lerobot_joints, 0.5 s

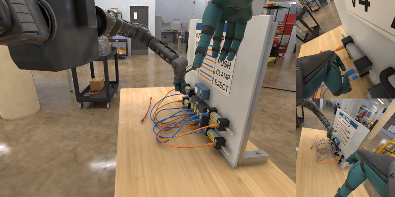R joints 107 62 -94 95 -53 75 148, 512 -244 513, -17 7 -98, 39 92 0, 96, tips 15 -12 123, 21 106 124, 4 106 125, -13 107 122. L joints 53 76 -82 104 -128 78 -27, 442 481 153, 26 -18 -95, 33 -91 26, 9, tips 17 -30 106, 18 -64 108, 7 -44 74, -10 -40 66. Torso joints 569. Base. Camera 478 -629 575, -22 90 -38, 97 24 0
{"right_j1.pos": 107.1, "right_j2.pos": 62.2, "right_j3.pos": -93.9, "right_j4.pos": 94.6, "right_j5.pos": -52.9, "right_j6.pos": 74.6, "right_j7.pos": 148.1, "right_grip.pos": 100, "right_thumb_x.pos": 15.0, "right_thumb_y.pos": -12.1, "right_thumb_z.pos": 123.1, "right_index_x.pos": 21.1, "right_index_y.pos": 105.7, "right_index_z.pos": 124.2, "right_middle_x.pos": 4.0, "right_middle_y.pos": 106.3, "right_middle_z.pos": 125.3, "right_ring_x.pos": -12.5, "right_ring_y.pos": 106.7, "right_ring_z.pos": 121.6, "left_j1.pos": 52.8, "left_j2.pos": 75.9, "left_j3.pos": -82.5, "left_j4.pos": 104.4, "left_j5.pos": -127.5, "left_j6.pos": 78.3, "left_j7.pos": -26.7, "left_grip.pos": 10, "left_thumb_x.pos": 17.1, "left_thumb_y.pos": -29.9, "left_thumb_z.pos": 106.2, "left_index_x.pos": 17.9, "left_index_y.pos": -64.5, "left_index_z.pos": 108.3, "left_middle_x.pos": 6.7, "left_middle_y.pos": -43.8, "left_middle_z.pos": 73.7, "left_ring_x.pos": -10.0, "left_ring_y.pos": -40.1, "left_ring_z.pos": 65.8, "t1.pos": 569.5, "forward.pos": 0.0, "left.pos": 0.0, "turn_left.pos": 0.0}

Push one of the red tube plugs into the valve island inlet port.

{"right_j1.pos": 107.1, "right_j2.pos": 62.2, "right_j3.pos": -93.9, "right_j4.pos": 94.6, "right_j5.pos": -52.9, "right_j6.pos": 74.6, "right_j7.pos": 148.1, "right_grip.pos": 100, "right_thumb_x.pos": 14.9, "right_thumb_y.pos": -12.0, "right_thumb_z.pos": 123.1, "right_index_x.pos": 21.1, "right_index_y.pos": 105.6, "right_index_z.pos": 124.3, "right_middle_x.pos": 3.9, "right_middle_y.pos": 106.3, "right_middle_z.pos": 125.3, "right_ring_x.pos": -12.6, "right_ring_y.pos": 106.7, "right_ring_z.pos": 121.6, "left_j1.pos": 51.3, "left_j2.pos": 84.1, "left_j3.pos": -81.9, "left_j4.pos": 114.3, "left_j5.pos": -125.9, "left_j6.pos": 82.2, "left_j7.pos": -16.7, "left_grip.pos": 10, "left_thumb_x.pos": 16.7, "left_thumb_y.pos": -29.7, "left_thumb_z.pos": 106.2, "left_index_x.pos": 18.0, "left_index_y.pos": -64.5, "left_index_z.pos": 108.2, "left_middle_x.pos": 6.7, "left_middle_y.pos": -43.8, "left_middle_z.pos": 73.8, "left_ring_x.pos": -10.0, "left_ring_y.pos": -40.1, "left_ring_z.pos": 65.9, "t1.pos": 569.5, "forward.pos": 0.0, "left.pos": 0.0, "turn_left.pos": 0.0}
